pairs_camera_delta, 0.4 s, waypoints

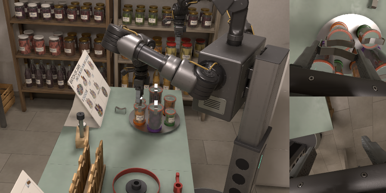R 197 -322 1964, -3 87 50, 3 -50 87, 92. L -25 -1 1642, -5 86 50, 20 -48 85, 72. Base. Camera 993, 4 -87 -50

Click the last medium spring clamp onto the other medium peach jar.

R: position x=+0 y=+0 z=+0 | L: position x=+132 y=-36 z=+63 rotation rx=+0.2 ry=-6.6 rz=-4.2 grip=-10 | base forward=+0 left=+0 turn_left=+0.0
